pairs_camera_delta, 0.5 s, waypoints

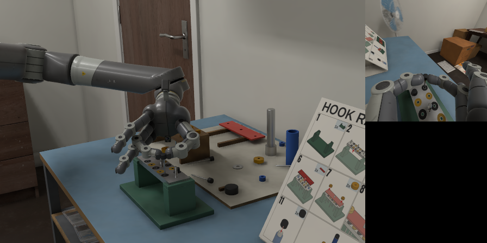R -42 74 1111, -3 62 -79, -100 2 6, 6, tips 0 -17 157, 30 95 176, 0 12 160, -30 95 176. Base. Camera 540, -5 -95 -31

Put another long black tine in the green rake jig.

position x=+0 y=+9 z=+3 rotation rx=+15.5 ry=-0.4 rz=-0.9 grip=-6 thumb thumb_x=+0 thumb_y=+3 thumb_z=-1 index index_x=+0 index_y=+13 index_z=-7 middle middle_x=+0 middle_y=-2 middle_z=+0 ring ring_x=+0 ring_y=+14 ring_z=-7 | base forward=+0 left=+0 turn_left=+0.0
